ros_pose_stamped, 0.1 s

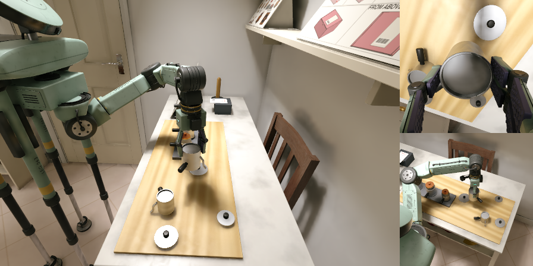R 693 -59 176, 1 -1 -100, 82 57 0, 66. Base. Camera 809 -614 584, -13 85 -52, 99 17 3
pose: {position: {x: 0.6934, y: -0.0589, z: 0.1758}, orientation: {x: 0.464, y: 0.886, z: -0.002, w: 0.004}}
gripper: {position: 0.0665}
base: {forward: 0.0000, left: 0.0000, turn_left: 0.000}

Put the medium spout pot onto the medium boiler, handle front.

pose: {position: {x: 0.6821, y: -0.0156, z: 0.1922}, orientation: {x: 0.534, y: 0.845, z: 0.002, w: 0.001}}
gripper: {position: 0.0570}
base: {forward: -0.0001, left: -0.0001, turn_left: 0.000}
